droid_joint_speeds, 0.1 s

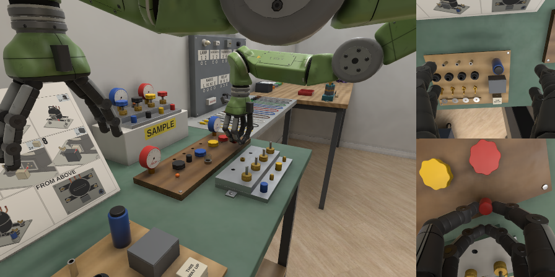R joints 2 -2 46 51 142 115 -114, 525 -212 31, 0 0 -100, -27 -96 0, 12, tips 18 -13 146, 18 14 146, -18 4 146, -18 -7 146. L joints 16 -2 73 39 124 143 -162, 530 323 193, 0 0 -100, 0 -100 0, 126, tips 18 74 147, 18 -74 147, -18 -74 147, -18 74 147. Torso joints 834. Base. Camera 156 473 323, 55 -76 -35, -81 -59 0

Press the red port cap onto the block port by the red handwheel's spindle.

[0.00, -0.88, 0.61, 0.59, -0.28, 0.49, -0.28, 1.00, 0.000, 0.000, 0.000, 0.000, 0.000, 0.000, 0.000, 0.000, 0.000, 0.000, 0.000, 0.000, 0.00, -0.01, 0.01, 0.00, 0.00, 0.01, 0.00, 0.00, 0.000, 0.000, 0.000, 0.000, 0.000, 0.000, 0.000, 0.000, 0.000, 0.000, 0.000, 0.000, 0.000, 0.000, 0.000, 0.00]
